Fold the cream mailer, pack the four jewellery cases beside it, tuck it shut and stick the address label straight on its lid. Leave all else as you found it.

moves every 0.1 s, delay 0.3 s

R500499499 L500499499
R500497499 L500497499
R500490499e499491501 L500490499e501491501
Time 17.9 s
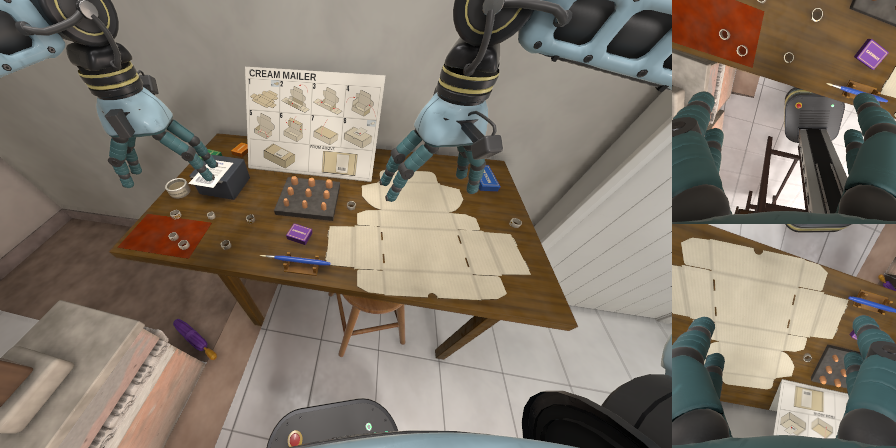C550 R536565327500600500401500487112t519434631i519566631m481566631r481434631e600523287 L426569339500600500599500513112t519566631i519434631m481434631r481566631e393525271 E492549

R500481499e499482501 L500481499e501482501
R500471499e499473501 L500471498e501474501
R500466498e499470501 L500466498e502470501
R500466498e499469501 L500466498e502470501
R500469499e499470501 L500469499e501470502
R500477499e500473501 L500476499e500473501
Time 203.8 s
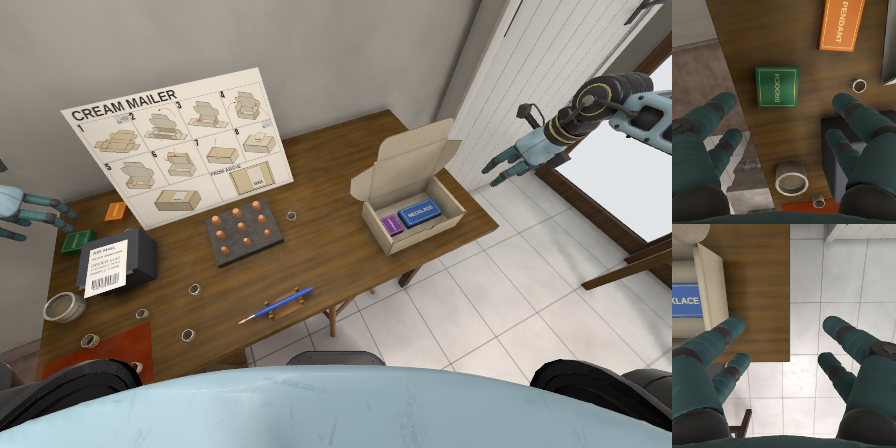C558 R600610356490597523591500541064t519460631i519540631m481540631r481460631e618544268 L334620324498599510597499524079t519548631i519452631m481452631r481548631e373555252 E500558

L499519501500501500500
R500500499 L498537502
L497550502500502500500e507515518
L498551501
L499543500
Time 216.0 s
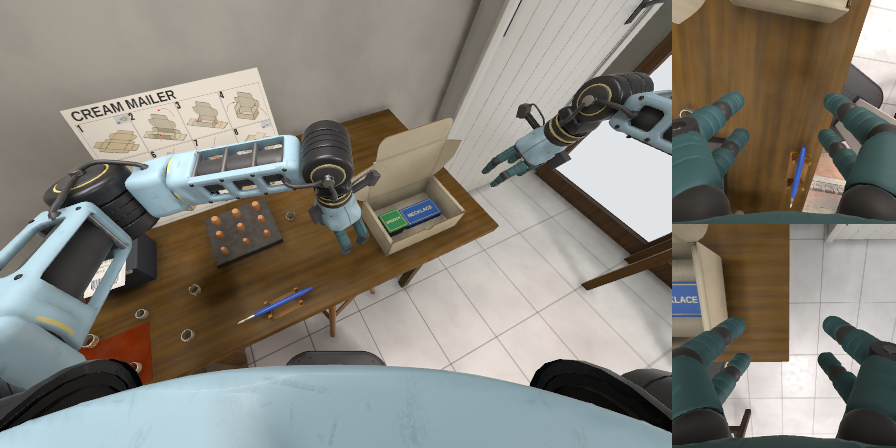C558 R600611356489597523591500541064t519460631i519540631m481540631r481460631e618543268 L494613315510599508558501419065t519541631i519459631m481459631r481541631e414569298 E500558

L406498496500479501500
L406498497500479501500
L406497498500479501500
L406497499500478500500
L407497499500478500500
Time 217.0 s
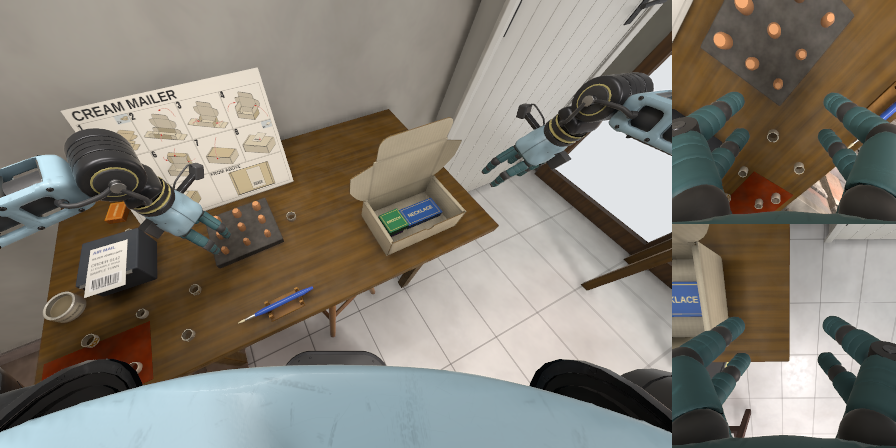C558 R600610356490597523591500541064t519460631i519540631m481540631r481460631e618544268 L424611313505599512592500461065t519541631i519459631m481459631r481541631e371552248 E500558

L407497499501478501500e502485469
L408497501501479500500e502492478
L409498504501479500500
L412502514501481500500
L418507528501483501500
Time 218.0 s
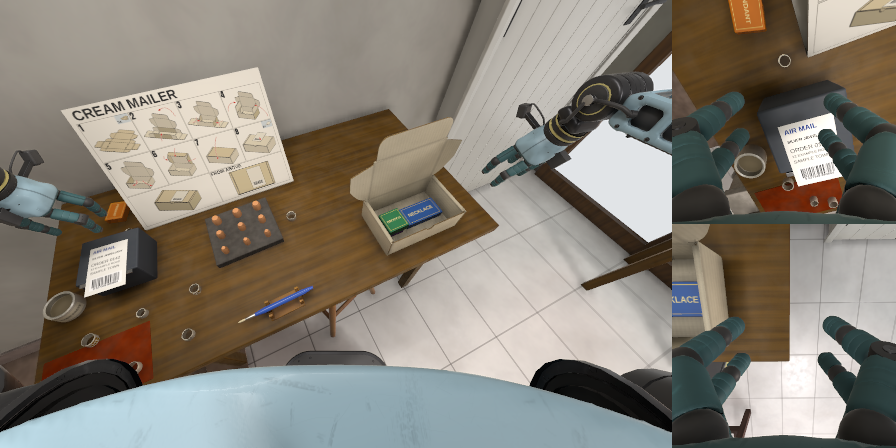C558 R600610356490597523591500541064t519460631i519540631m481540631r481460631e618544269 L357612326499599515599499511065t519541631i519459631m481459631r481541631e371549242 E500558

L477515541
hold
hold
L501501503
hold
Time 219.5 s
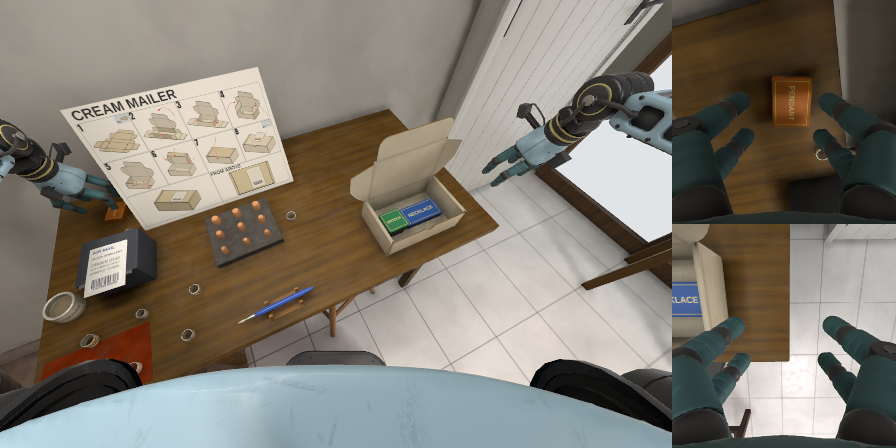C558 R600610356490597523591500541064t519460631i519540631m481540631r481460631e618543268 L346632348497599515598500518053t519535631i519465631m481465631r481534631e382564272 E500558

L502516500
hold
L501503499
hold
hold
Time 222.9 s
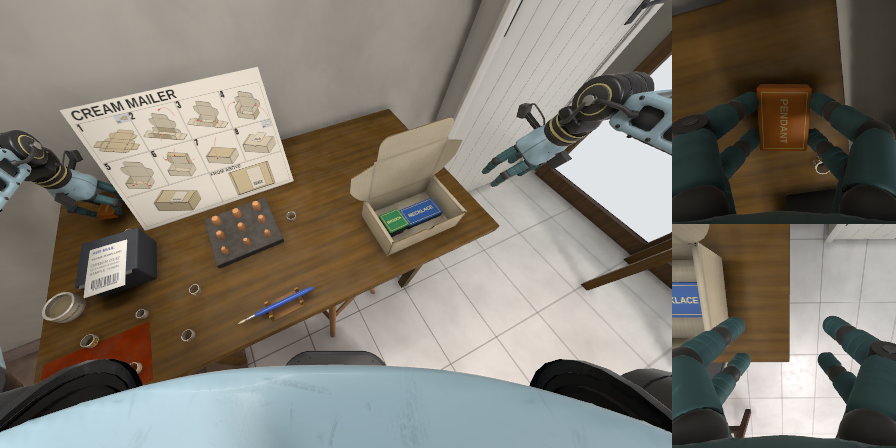C558 R600610356490597523591500541064t519460631i519540631m481540631r481460631e618543268 L346630348497599516598500518039t519527631i519473631m481472631r481527631e380562270 E500558

L555475438499512499500
L564484437499515498500
L570489441498517498500
L576493450498522498500
L581496461498526498500
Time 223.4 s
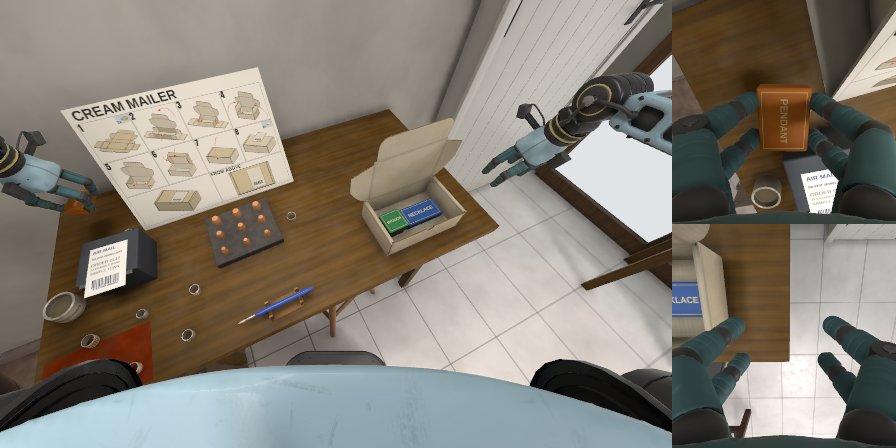C558 R600610356490597523591500541064t519460631i519540631m481540631r481460631e618544268 L356612333497599517600502509039t519527631i519473631m481472631r481527631e371550245 E500558

L586499472499529499500
L588502481499532499500
L590503486499534499500
L590504489499535498500
L590503490499535498500
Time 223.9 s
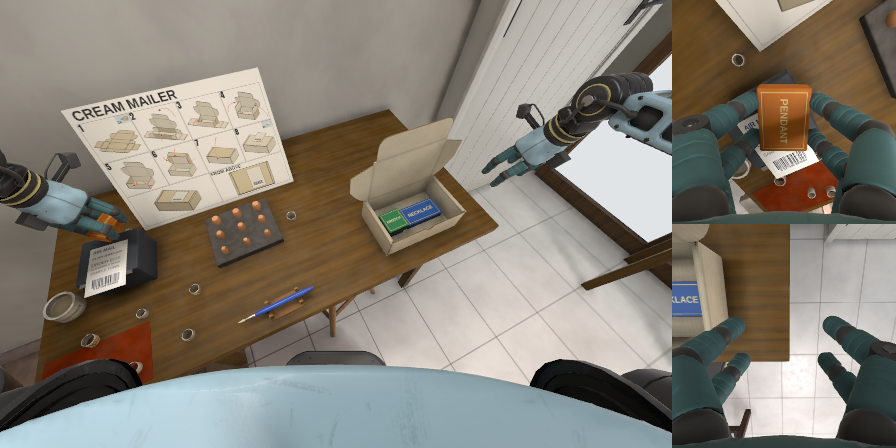C558 R600610356490597523591500541064t519460631i519540631m481540631r481460631e618544269 L389610316502599516597502474039t519527631i519473631m481472631r481527631e371544233 E500558

L590504490499535498500
L590504490500535499500
L591504491500535499500e510531559
L590503492500534499500e518531567
Re499497501 L590503493500534499500
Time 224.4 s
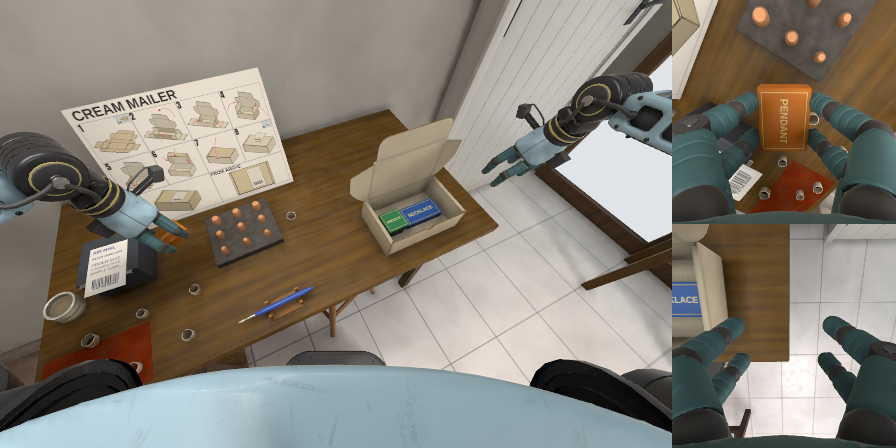C558 R600610356490597523591500541064t519460631i519540631m481540631r481460631e618544268 L419611312509599512578501438039t519527631i519473631m481472631r481527631e371551245 E500558

L589503496500532499500
L590503499500530499500
L589503504500527499500
L589503508500524499500
L589504511501522499500
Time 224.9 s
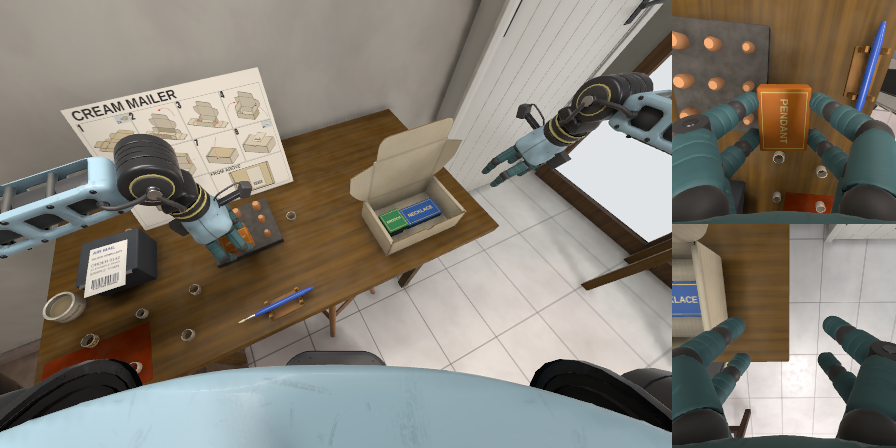C558 R600610356490597523591500541064t519460631i519540631m481540631r481460631e618543268 L454613310513599507543500410039t519527631i519473631m481472631r481527631e381563273 E500558

L589504513501520499500
L589504514501519499500
L584504514500518499500
L562502510500513499500
L536501506
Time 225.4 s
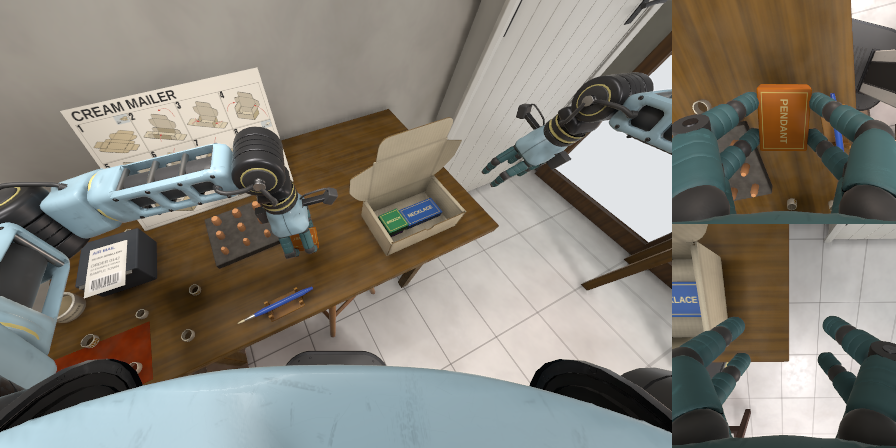C558 R600611356490597523591500541064t519460631i519540631m481540631r481460631e617543268 L491615314514599501511500401039t519527631i519473631m481472631r481527631e409570296 E500558

L514500502501503498500
hold
hold
hold
hold
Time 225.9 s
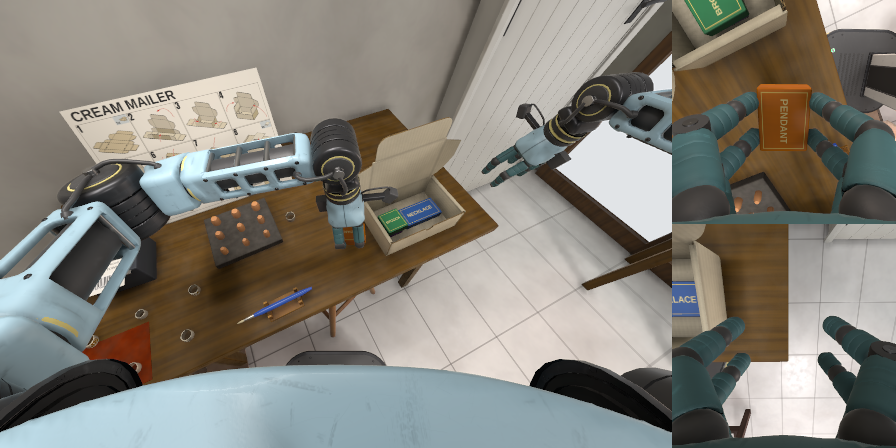C558 R600611356490597523591500541064t519460631i519540631m481540631r481460631e617543268 L507615317515599500500500400039t519527631i519473631m481472631r481527631e424570301 E500558

hold
hold
L498500500
hold
hold
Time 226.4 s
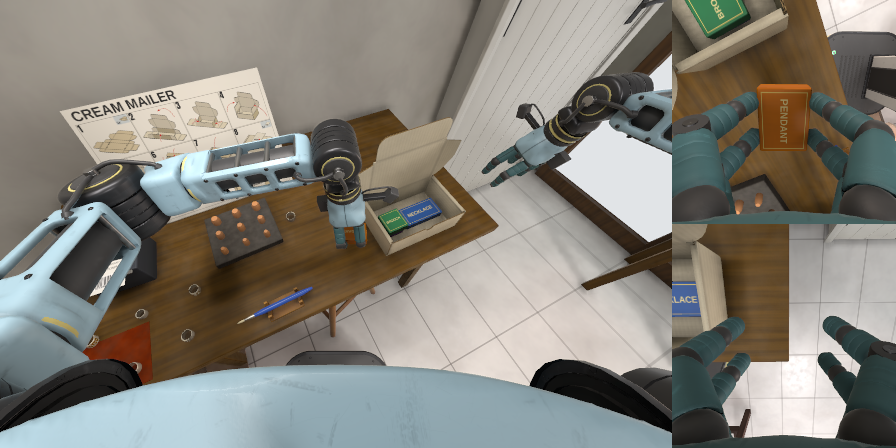C558 R600611356490597523591500541064t519460631i519540631m481540631r481460631e617543268 L507615317516599500500500400039t519527631i519473631m481472631r481527631e423570301 E500558

hold
hold
B500498501
B500493505
B500484510
B500475515
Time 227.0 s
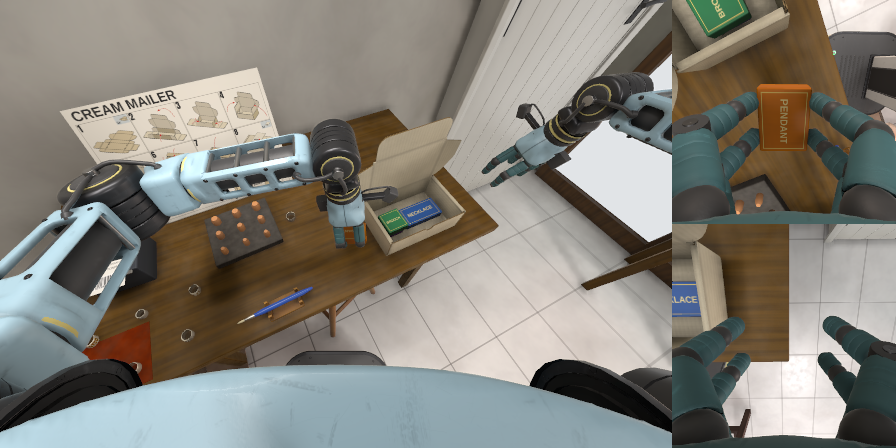C558 R600610356490597523591500541064t519460631i519540631m481540631r481460631e618543268 L507616317516599500500500400039t519527631i519473631m481472631r481527631e424570301 E500558

B501467520
B501461524
B502454528
B502448532
B502444535
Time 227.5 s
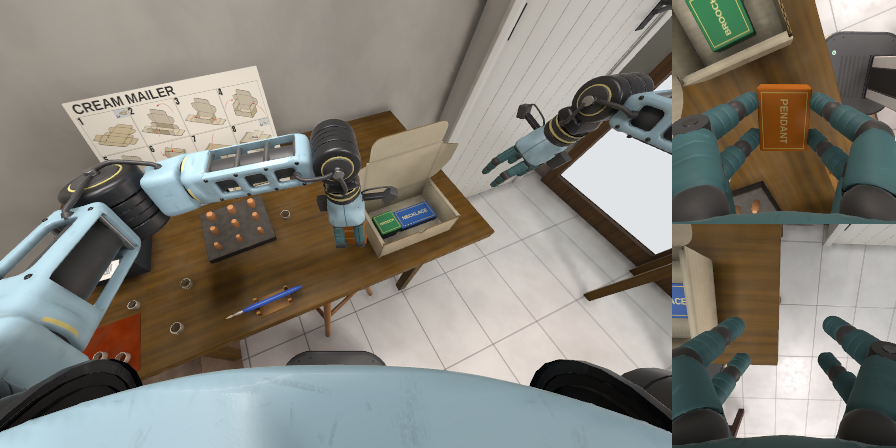C558 R600611356490597523591500541064t519460631i519540631m481540631r481460631e616543267 L507616317516599500500500400039t519527631i519473631m481472631r481527631e422570302 E500558

B502440537
B502437538
B502436540
B503436540
B503437539
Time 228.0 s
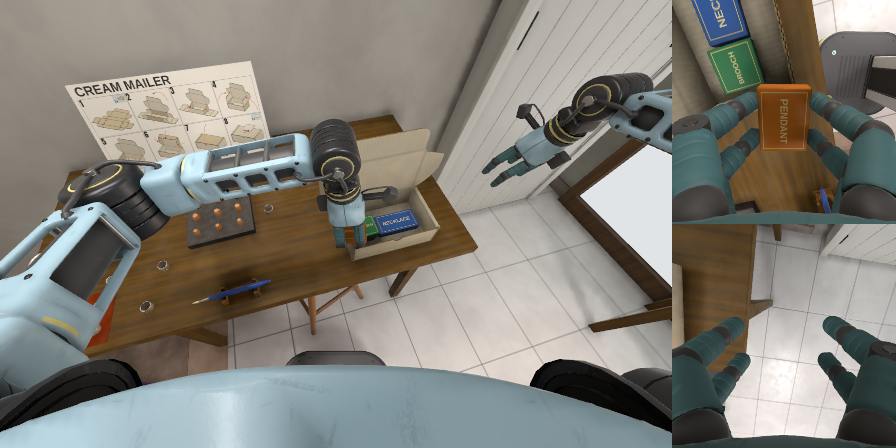C558 R600610356490597523591500541064t519460631i519540631m481540631r481460631e618543268 L507616317516599500500500400039t519527631i519473631m481472631r481527631e424570301 E500558

B502438538
B502442536
L498499498 B502446533
B502451530
B501457527
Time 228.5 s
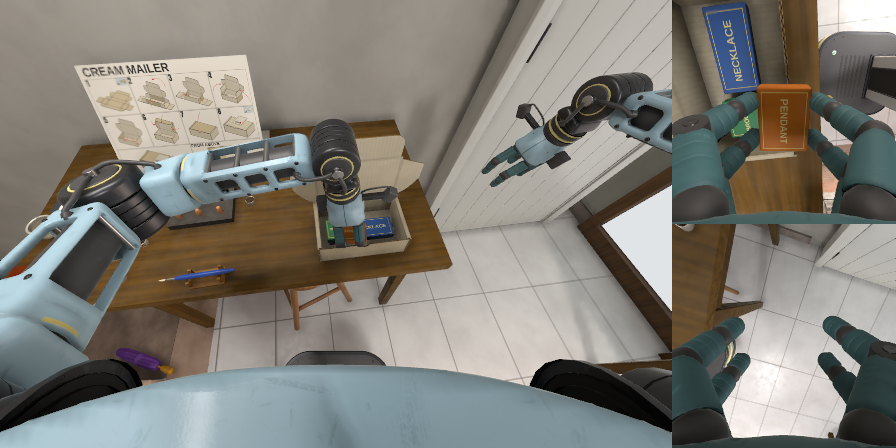C558 R600611356489597523591500541064t519460631i519540631m481540631r481460631e617543268 L506616317516599500500500400039t519527631i519473631m481472631r481527631e423570301 E500558

B501465522
B501472517
B500480512
B500488508
hold
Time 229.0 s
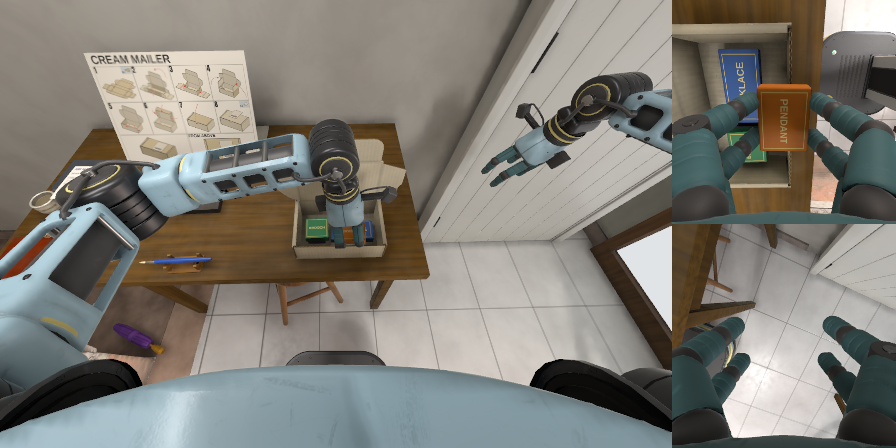C558 R599611356489597523591500541064t519460631i519540631m481540631r481460631e616543268 L506616317516599500500500400039t519527631i519473631m481472631r481527631e422570301 E500558

hold
hold
hold
hold
hold
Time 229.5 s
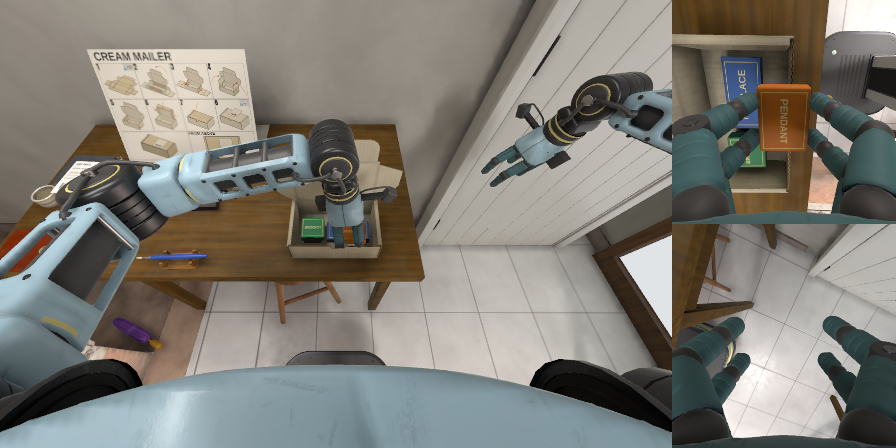C558 R600610356490597523591500541064t519460631i519540631m481540631r481460631e618543268 L506616317516599500500500400039t519527631i519473631m481472631r481527631e423570301 E500558

hold
hold
L497504517
L497510534
L497522542
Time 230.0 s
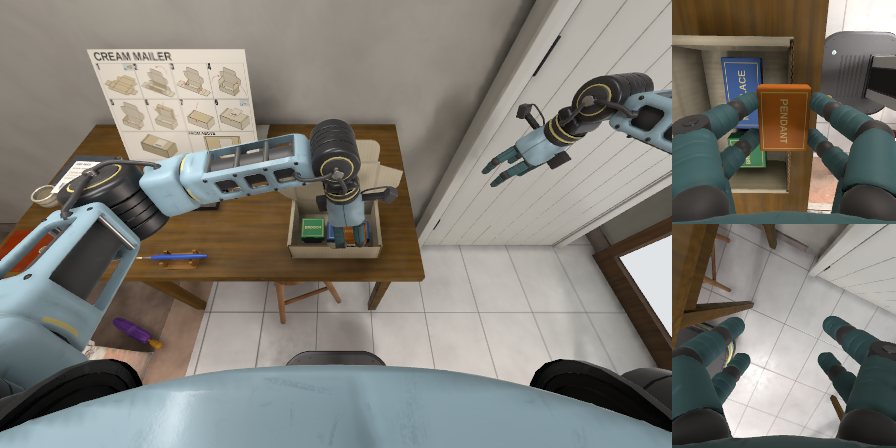C558 R600611356490597523591500541064t519460631i519540631m481540631r481460631e617543268 L506616317516599500500500400039t519527631i519473631m481472631r481527631e423570301 E500558

L497533538
L497541525
L497543514
L498538505
L499529501
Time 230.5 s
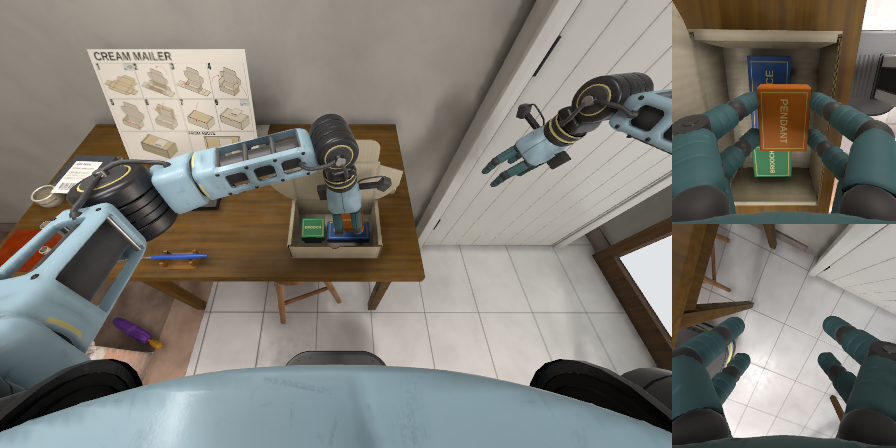C558 R600611356490597523591500541064t519460631i519540631m481540631r481460631e617543268 L506626330516599499500499400039t519527631i519473631m481472631r481527631e426572301 E500558

L499519499
hold
hold
hold
L499500499
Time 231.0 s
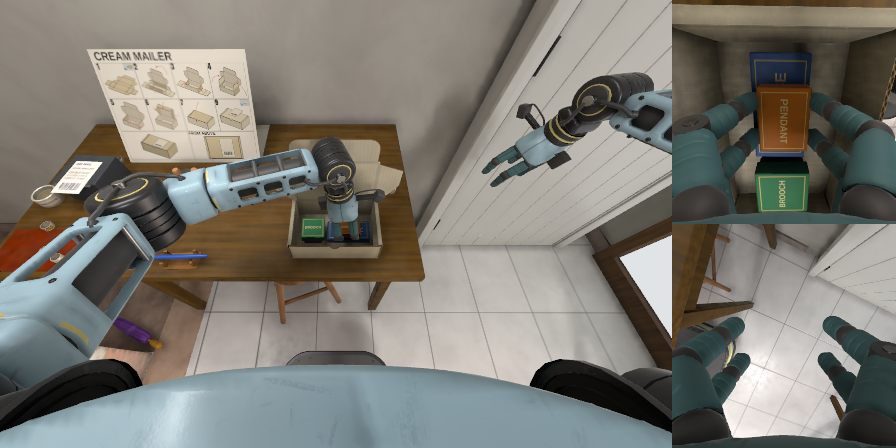C558 R600611356490597523591500541064t519460631i519540631m481540631r481460631e617543268 L506635331516599500500500400039t519527631i519473631m481472631r481527631e427576300 E500558

hold
R497499498500499500500t500506500i500494500m500494500r500506500 Lt500490497i500515496m500515496r500485496
R483495496501495500500t500512500i500488500m500488500r500512500 Lt500497499i500505499m500505499r500495499
R467491492501490501500t500512500i500488500m500488500r500512500 L499497499t500501500i500499500m500499500r500501500
R454487490502486501500t500512500i500488500m500488500r500512500 L499481499t500503500i500497500m500497500r500503500
R447486489502484502500t500503500i500496500m500496500r500504500 L499462497t500505500i500495500m500495500r500505500
R445485488502483502500t500510498i500484496m500484496r500516496 L498448486t500507500i500493500m500493500r500507500
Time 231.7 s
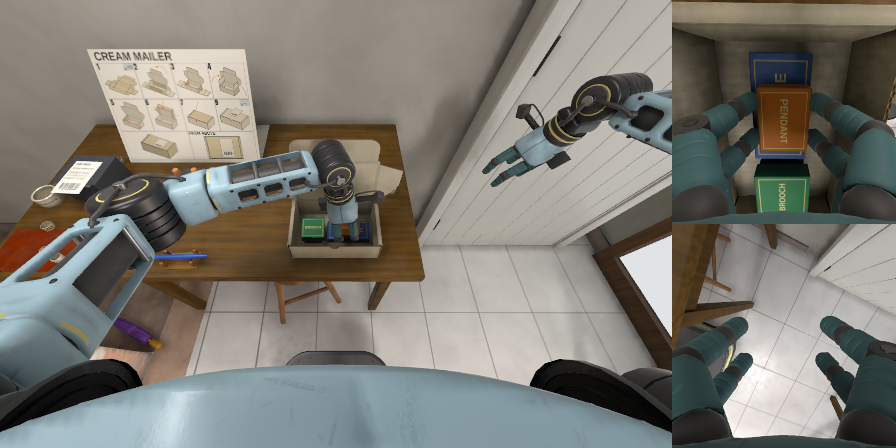C558 R598610355489597523590500544050t519468631i519534631m481533631r481467631e617543268 L506635331516599500500500400040t519528631i519472631m481472631r481528631e427576300 E500558

R444486488501482502500t500503499i500496499m500496499r500504499 L495444474500496500500t500505500i500495500m500495500
R444486487501482502500t500512497i500483495m500483495r500517495e493491510 L479449471500481500500t500502500r500503500
R444486488501482502500t500498501i500502501m500502501r500498501 L462456476500463500500
R444486488502483502500t500505499i500491498m500491498r500509498 L446464487500448500500
R444485488502483502500t500495502i500507503m500507503r500493503 L439470495500441500500
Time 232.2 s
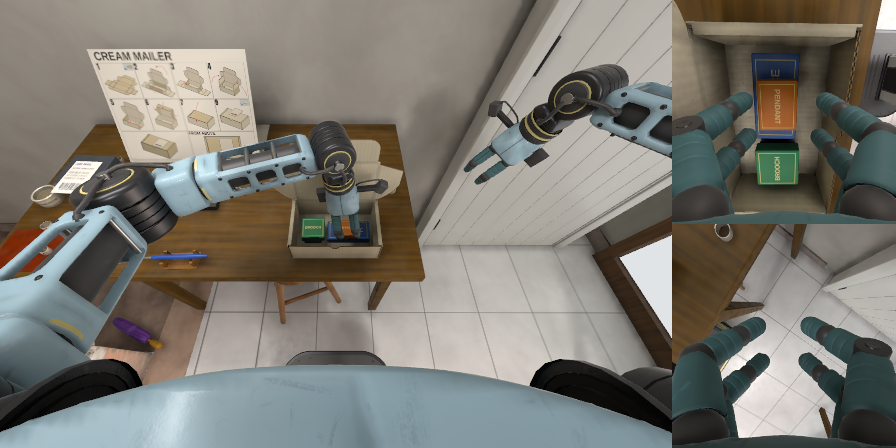C558 R576605351482596522577500564022t519480630i519519629m481519629r481481629e616541269 L504619326516599501504500400054t519535631i519465631m481465631r481535631e423570301 E500558

R445486488502483502500 L436473500500437500500
R445486488501482502500 L436475502500436500500e458494478
R445486488501482502500 L434475504500436500500
R447487488501483502500 L434475507500441499500
R461490491501488502500 L438476518502466497500
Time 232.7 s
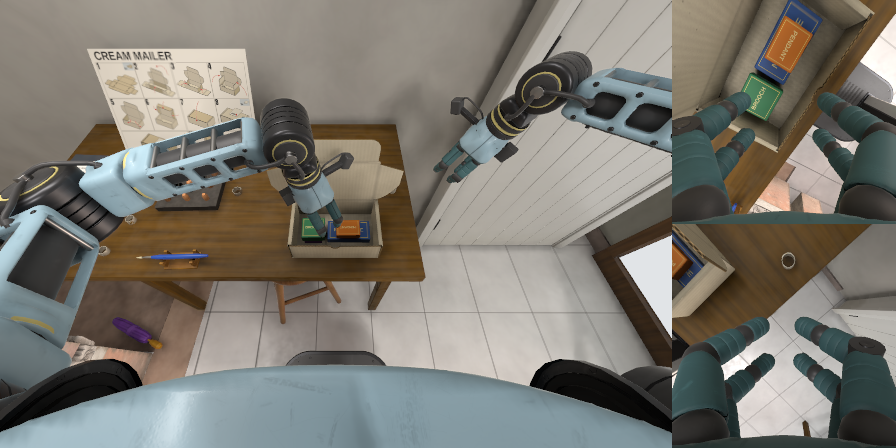C558 R557600347476595520563500578025t519479631i519520631m481520631r481480631e613538274 L485607324513599511564501423054t519535631i519465631m481465631r481535631e405566295 E500558

R477494494 L445479528505495495500
L459485536507525494500
L472490538509545494500
L481493539510556494500
L486495537510557495500
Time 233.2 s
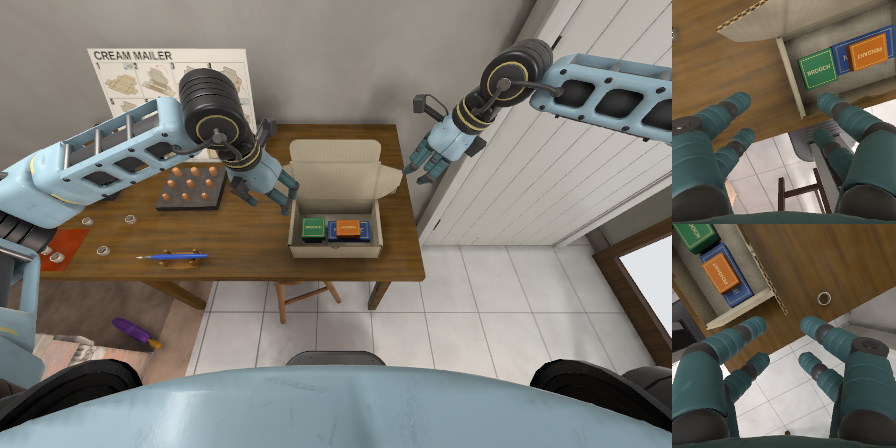C558 R541596344471594516548500588028t519478631i519522631m481522631r481478631e609536279 L463598330510598519593498463054t519535631i519465631m481465631r481535631e391562284 E500558

L491496527508544496500
hold
L498498506
hold
hold
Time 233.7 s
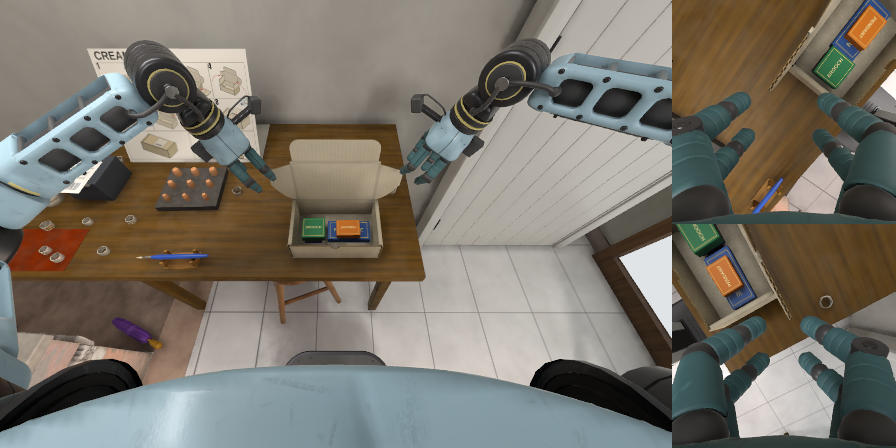C558 R541596344470594516548500588028t519478631i519522631m481522631r481478631e609536279 L456596344530594515549499413054t519535631i519465631m481465631r481535631e388562282 E500558

L500500499
Rt500501500i500499500m500499500r500501500 L500501499t500494500i500506500m500506500r500494500
R498504500t500505499i500492498m500492498r500508498 L502505499t500488500i500512500m500512500r500488500
R496509501t500503500i500497500m500498500r500502500 L503510500t500488500i500512500m500512500r500488500
R495514501t500506498i500490497m500490497r500510497 L504514501t500489500i500512500m500512500r500488500
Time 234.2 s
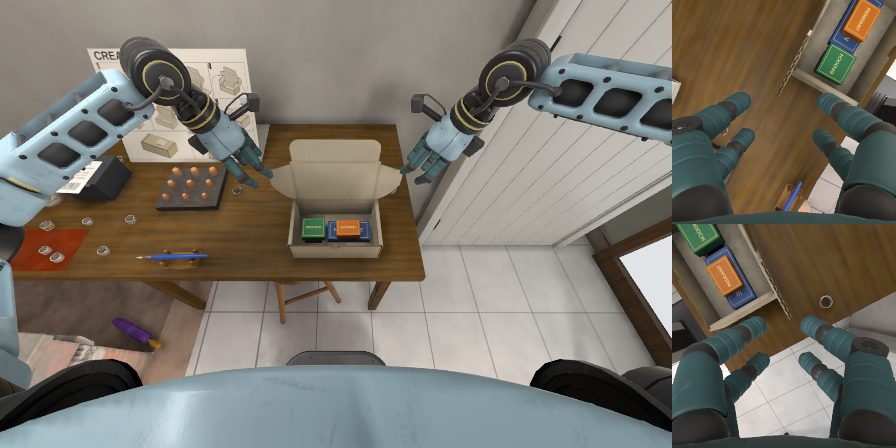C558 R541596344470594516548500588027t519478631i519522631m481522631r481478631e609536279 L456596345530594516546500411053t519534631i519465631m481465631r481535631e388562282 E500558

R494516502t500500501i500502501m500502501r500499501 L505516502t500495499i500509498m500509498r500490498
R494517501m500502501r500498501e495503507 L505516502t500497500i500504500m500504500r500496500
R494517501t500498501e494501507 L506516501t500494498i500510497m500510497r500490497
R495517501 L505516501t500486495i500520492m500520492r500480492
R495516501i500501500m500501500 L505516501t500498500i500504499m500504499r500496499
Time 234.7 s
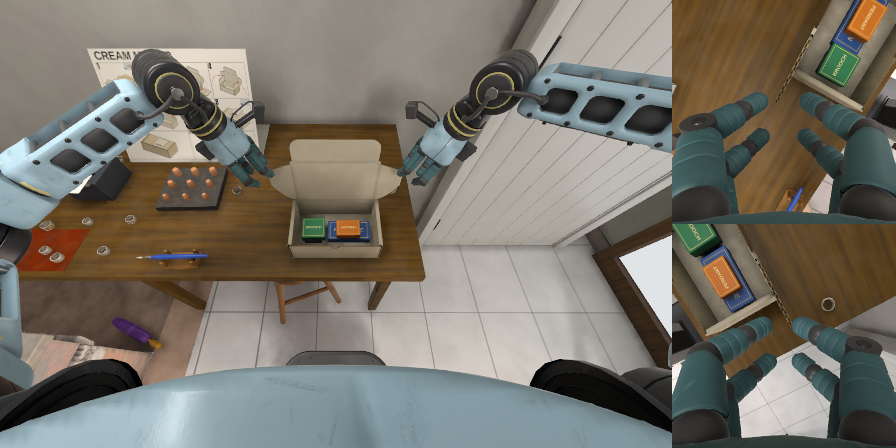C558 R539601345470594516548500588020t519481631i519518631m481518631r481483631e608537281 L458601346530594515546500411023t519520630i519481631m481481630r481519631e389564282 E500558

R497511501 L504512500t500505503i500493503m500494503r500507503
R498506500 Li500487505
L501502499i500492503m500492503
Lt500501500
Lr500501500
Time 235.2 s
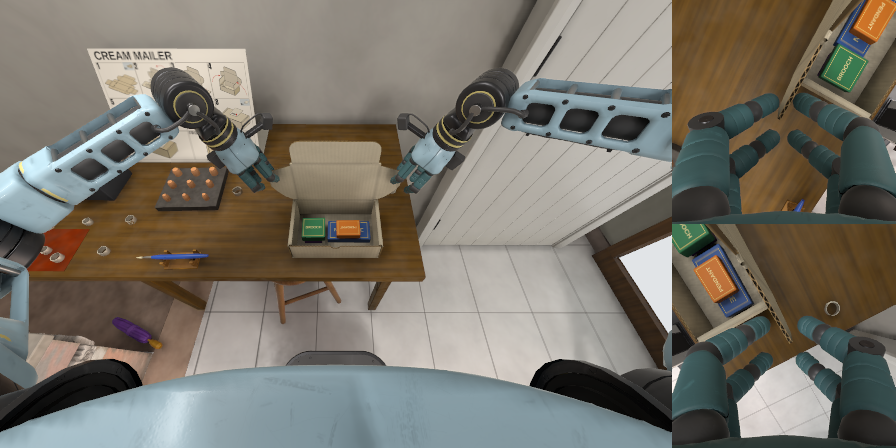C558 R537606346470594516548500588022t519481631i519519631m481519631r481481631e606538283 L459606346530594515546500411018t519518631i519484630m481485630r481516630e390566283 E500558

hold
Rt500505500i500495500m500495500r500505500 Lt500494500i500506500m500505500r500494500
Lt500495500
Rt500505500i500495500m500495500r500506500 Lt500495500i500506500m500506500
Rt500505500i500495500m500495500r500506500 Lt500494500i500506500m500506500r500494500
Rt500505500i500495500m500495500r500505500 Li500506500m500505500r500494500
Rt500505500i500495500m500495500r500506500 Lt500495500i500506500m500506500r500494500
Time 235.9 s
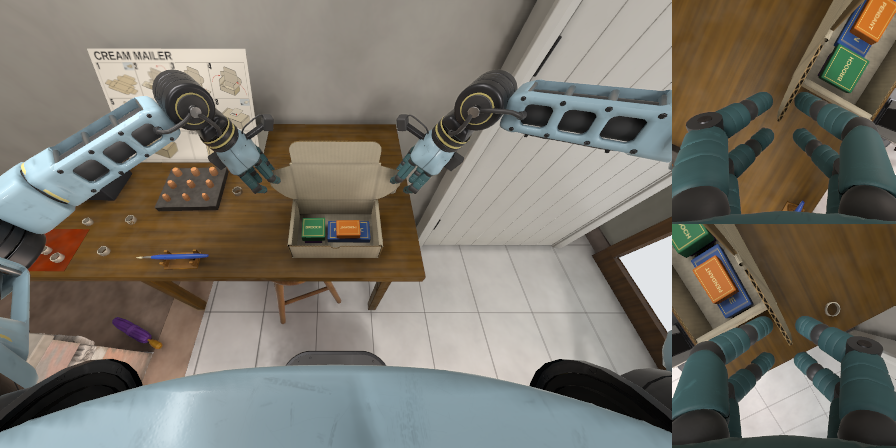C558 R537606346470594516548500588014t519485631i519516631m481515631r481485631e606538283 L459606346530594516546500411013t519514631i519485631m481485631r481514631e390566283 E500558

Rt500505500i500495500m500495500r500506500 Lt500494500i500506500m500506500r500494500
Rt500505500i500495500m500495500r500506500 Lt500499500i500501500m500506500r500495500
Rt500500499i500499500m500495500 Lt500495498i500509496m500506497r500493497
Rt500508496i500487494m500489495r500511494 Lt500488493i500521489m500517490r500482490
Rt500515491i500476486m500479487r500521486 Lt500481488i500530480m500526481r500473481
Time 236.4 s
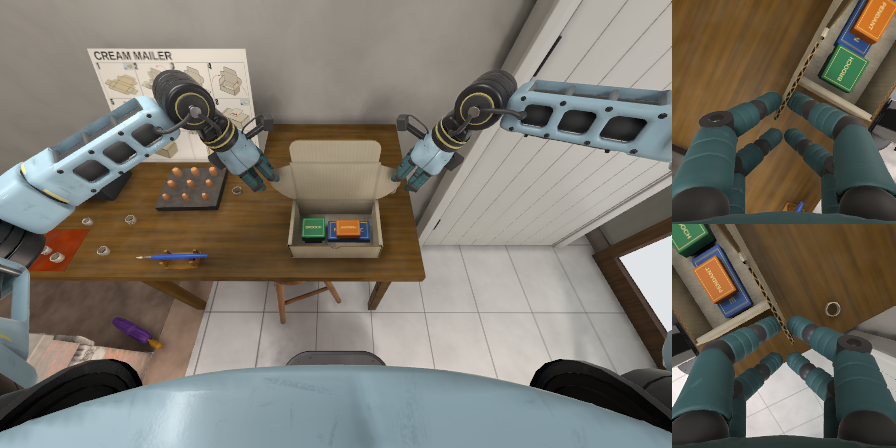C558 R537606346470594516548500588003t519491632i519510632m481509631r481493631e606538283 L459606346530594516546500411002t519509632i519491632m481492631r481507632e390566283 E500558

Rt500521488i500469480m500471480r500529479 Lt500480488i500531480m500528481r500472480
Ri500471481 Lt500480489
Rm500473481r500527481
Rt500518490
hold
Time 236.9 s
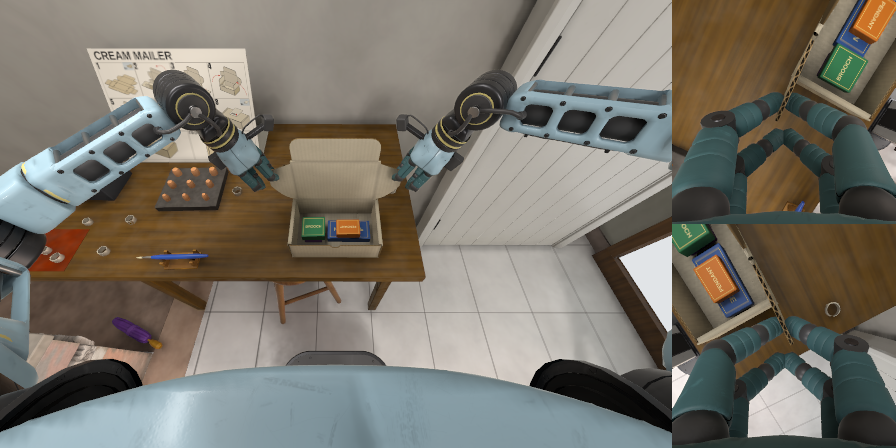C558 R537606346470594516547500588000t518494630i519507631m481506630r481496630e606538283 L459606346530594516546500411000t518507630i519493631m481495630r481504630e390566283 E500558

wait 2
L500499499500499500500
R500499497501505500500 L500499497501495500500
R499499495502510499500 L501499495502490501500
R498499490503518498500 L502499490503482502500
R496499485504524497500 L503499485504476503500
R494500481505530497500 L506500481505470503500
R491500478506535497500 L509500478505465503500
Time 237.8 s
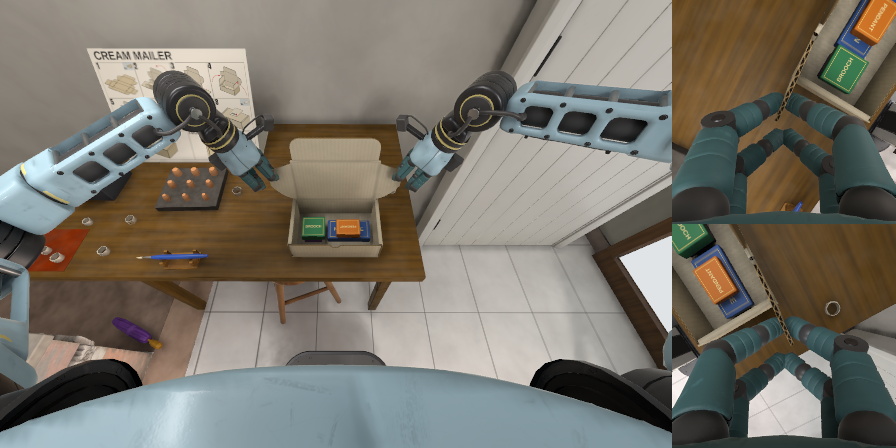C558 R537606345472594518552499585000t518494630i519507631m481505630r481496630e606537282 L460606346529594518551501414000t518507630i519493631m481495630r481504630e390566282 E500558

R488501476506538499500 L512501476506462501500
R485502475506539500500 L515502475506461500500
R482503476506540503500e480491516 L518503475506460497500t501481490i500531479
R480504477506540505500 L520504476506461495500
R478505479506538508500 L522505479506462492500
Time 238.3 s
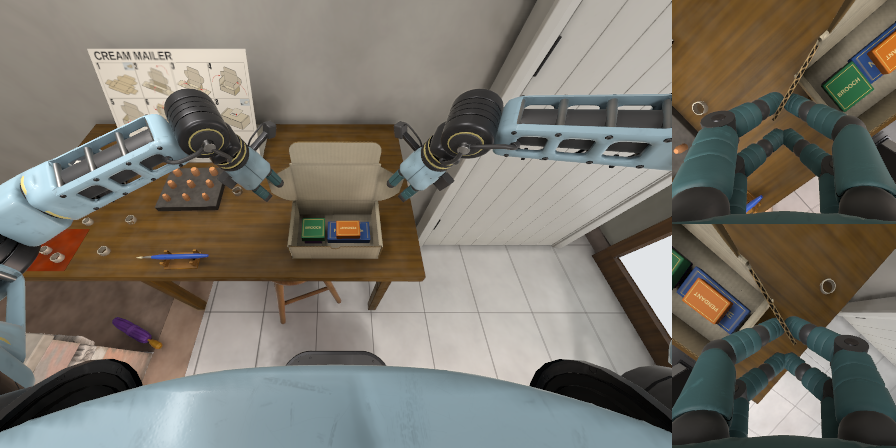C558 R534607338488593535585491552000t518494630i519508631m481505630r481496630e605534283 L462607338512593535584509447000t518506630i519493631m481495630r481504630e390567282 E500558

R478506481505536510500i499471481m500473482 L522506481505464490500
R478507483505533512500 L522507484505467488500
R480508485505530513500 L521508485505470488500
R482509487505526513500 L518509487505474488500
R485510488504522512500 L515510488504478488500
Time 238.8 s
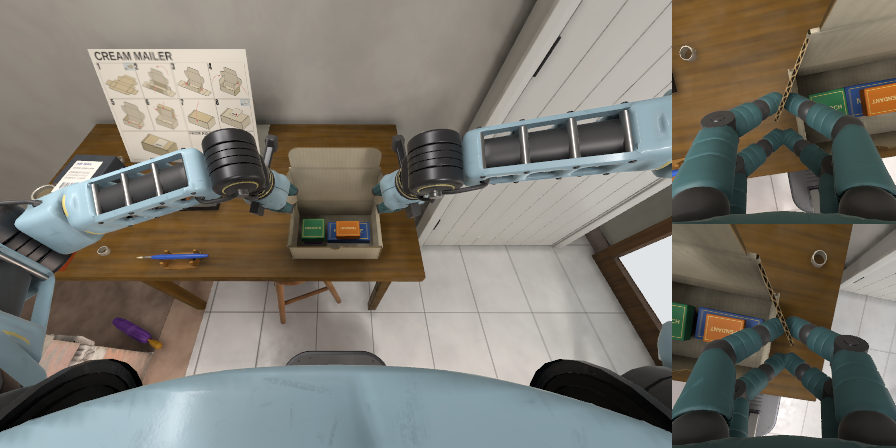C558 R526609330499589545600498505000t518494630i519507631m481505630r481496630e597533290 L470609331501589545600502494000t519506630i519493631m481495630r481504630e397573286 E500558

R489512488504515509500 L511512488504485491500
R494514487504509505500e492508507 L506514487504491494500
R497516486504504502500e493508506 L503516486504496498500
R499518486504501501500e494509505 L501518486504499499500
R500520488504500500500e493510506 L500519488504500500500
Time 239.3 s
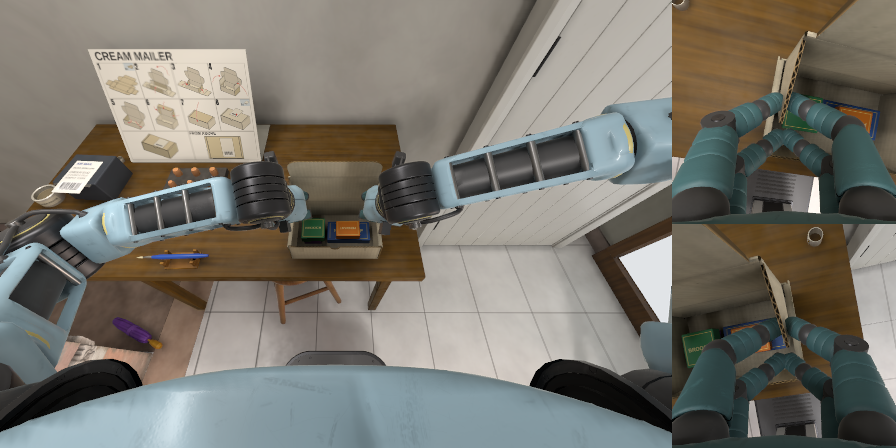C558 R521612326500586551597512478000t518494630i519507630m481505630r481496630e592537295 L475612326500586551597488521000t519506630i519493631m481495630r481504630e401579287 E500558

R500520489504500500500 L500520489504500500500
R501520491504500500500 L499520491504500500500
R500518493503500500500 L499518493503500500500
R501514495502500500500 L500514495502501500500
Rt501517491i499471481
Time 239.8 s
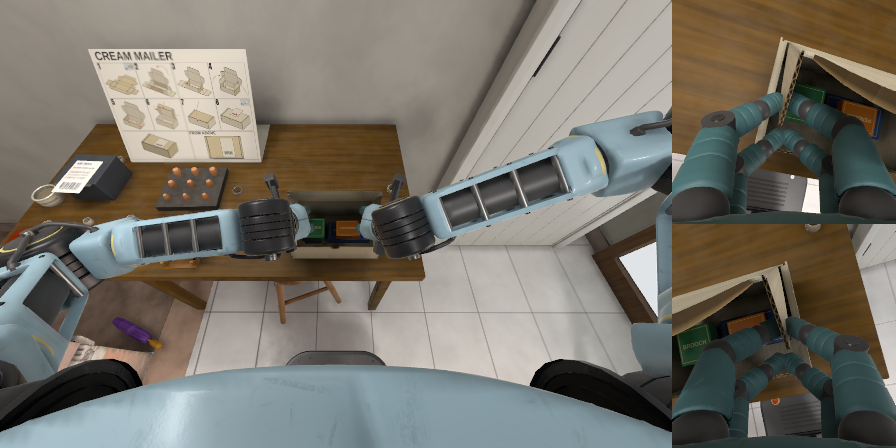C558 R521619322501583556596514478000t518494629i519507630m481505630r481496630e589541298 L476619322500583556597485521000t519506630i519493631m481495630r481504630e400583284 E500558

hold
hold
hold
hold
Lt500491496i500516492m500515493r500485492
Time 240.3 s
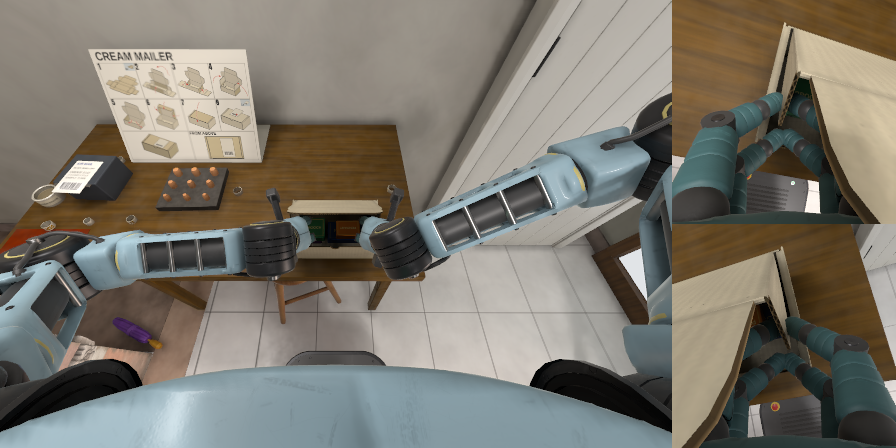C558 R521622320500581558596515478000t519494630i519507630m481505630r481496630e588543298 L476622321500581559597485521000t519506630i519493631m481495630r481504630e400584283 E500558

Lt499500500i500499500m500501500r500501500
Lt500502500i500498500m500498500r500502500
Lt500504500i500496500m500496500r500504500
Lt500507500i500495499m500494499r500507499
Li500494499m500494500r500507500
Lm500495500
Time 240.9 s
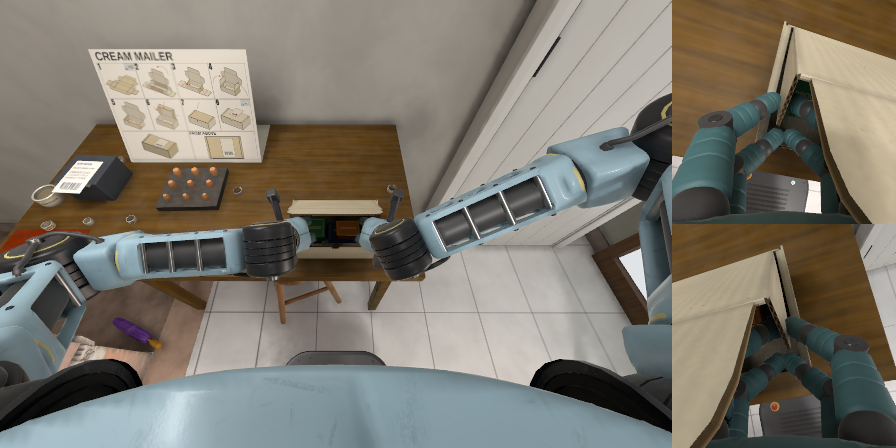C558 R521622320501581558596515478000t519494630i519507630m481505630r481496630e588543298 L476622321500581558597485521003t519508630i519489631m481492631r481507631e400584282 E500558

Lt500502501
R500501500 Li500500501
Lr500501500
hold
Li500501500
Lm500499501
Ri499471480
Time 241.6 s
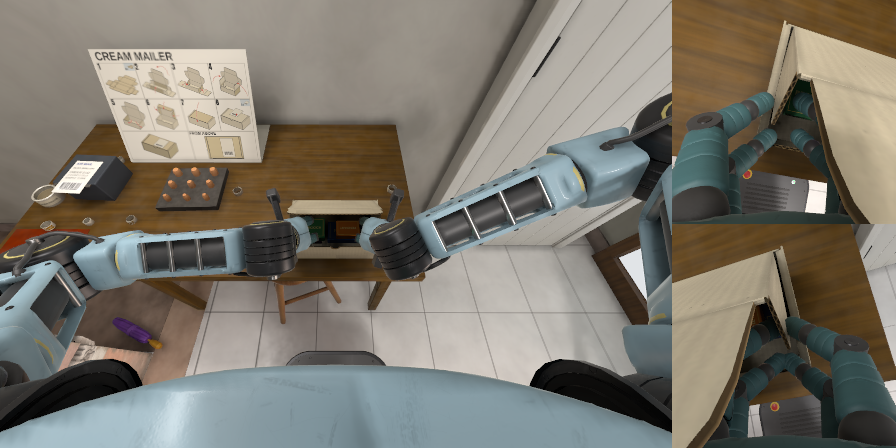C558 R521622320501581558596515478000t519494630i519507630m481505630r481496630e588543298 L476623321500582558597485520014t519515631i519485631m481486631r481515631e400584282 E500558

hold
L500498495498503502500
L500494487493509506500m500499500
L498489479489515509500
L496486475485519511500
L485487478483518508500
L467490487482513504500
L453488494480508499500
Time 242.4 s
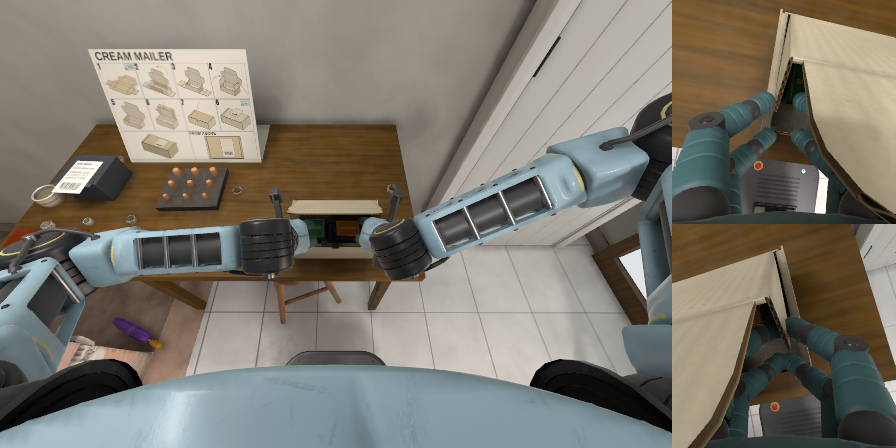C558 R521622320501581558596515478000t519494630i519507630m481505630r481496630e588543298 L475620315501588548600495507014t519515631i519485631m481485631r481515631e399582284 E500558

L447480498479504496500
L455463498479502494500
L472444495479501492500
L494432494481501494500
L515428494484501498500e520475536
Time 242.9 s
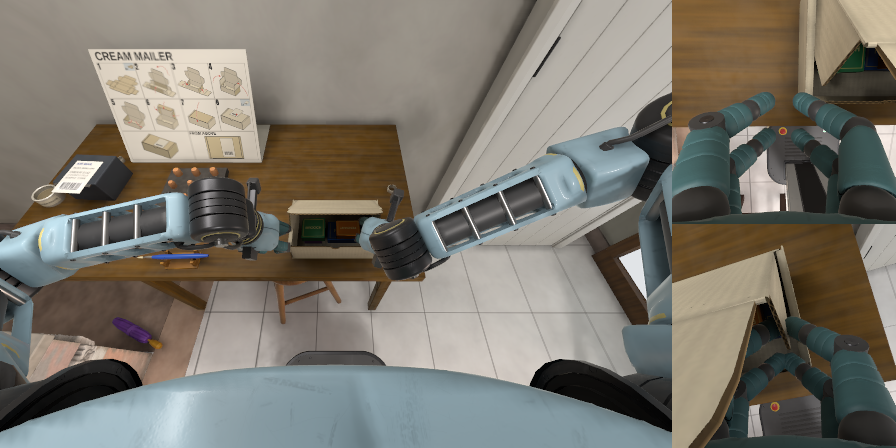C558 R521622320501581558596515478000t519494630i519507630m481505630r481496630e588543298 L460614312505596526600495498014t519515631i519485631m481485631r481515631e385571275 E500558

L536436498489500504500e539469556
L555450503495500509500e556457566
L568470509500499511500e567450564
L575490515503499508500e569458552
L575506518505499505500e568472540
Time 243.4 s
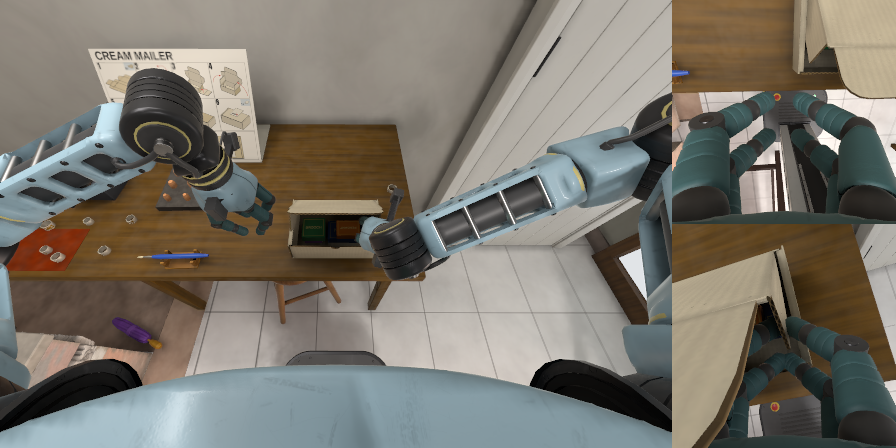C558 R521622320501581558596515478000t519494630i519507630m481505630r481496630e588543298 L466590311507599507600493499014t519515631i519485631m481485631r481515631e392559287 E500558

L573515519506500501500e568490531
L561520511506500500500e555500521
Rt500516492 L542523498
L522521490
L509515489
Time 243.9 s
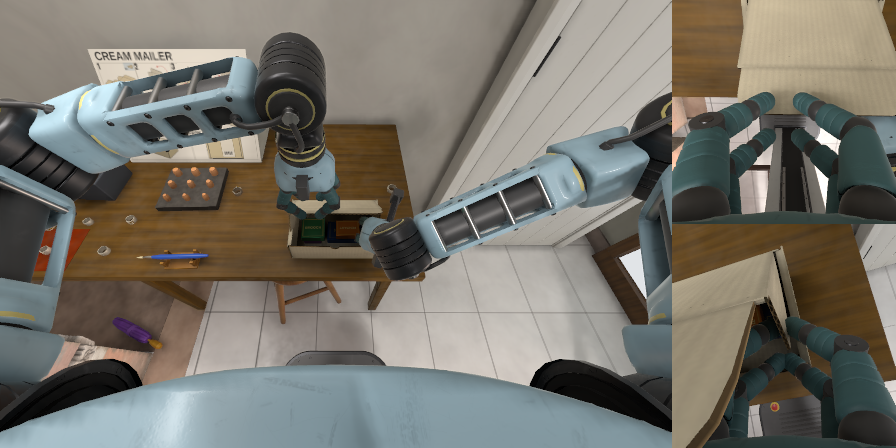C558 R520622320501581558596515478000t519494630i519507630m481505630r481496630e587543298 L494591317499599512600501500014t519515631i519485631m481485631r481515631e418549303 E500558

hold
hold
hold
hold
hold
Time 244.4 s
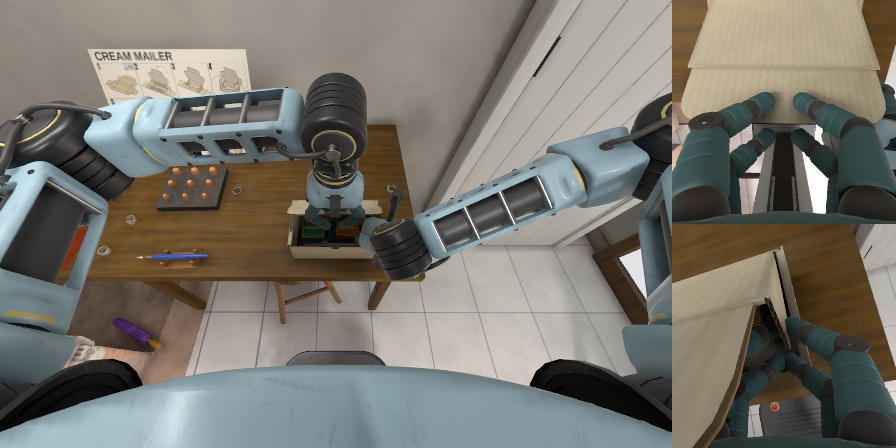C558 R521622320501581558596515478000t519494630i519507630m481505630r481496630e588543298 L498596314500599514600500500014t519515631i519485631m481485631r481515631e423551304 E500558

hold
Rt500513494i500477486m500479487r500521487
Rt500504498i500492496m500492496r500508496
Rt500499500i500501500m500501500r500499500
Rt500497500i500503500m500503500r500497500
Rt500495500i500504500m500505500r500495500
Rt500492501i500506500m500506500r500493500
Rt500495501i500506500m500506500r500493500
